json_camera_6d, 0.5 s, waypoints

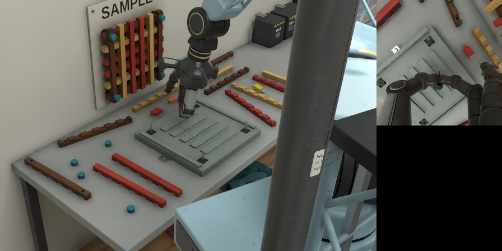R -18 -44 1433, -25 78 57, -10 -61 79, 0, tips 0 -13 158, 30 102 173, 0 9 160, -30 102 173. Camera 1676, 2 -83 -56
{"arm": {"position": [-0.018, -0.044, 1.433], "rotation": [-0.963, -0.138, -0.232, -0.102, -0.610, 0.786], "gripper": 0.000, "thumb": [0.000, -0.013, 0.158], "index": [0.030, 0.102, 0.173], "middle": [0.000, 0.009, 0.160], "ring": [-0.030, 0.102, 0.173]}}

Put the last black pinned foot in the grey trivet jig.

{"arm": {"position": [0.009, -0.064, 1.455], "rotation": [-0.814, -0.335, -0.475, -0.201, -0.605, 0.770], "gripper": 0.000, "thumb": [0.000, -0.010, 0.157], "index": [0.030, 0.100, 0.174], "middle": [0.000, 0.004, 0.157], "ring": [-0.030, 0.100, 0.174]}}
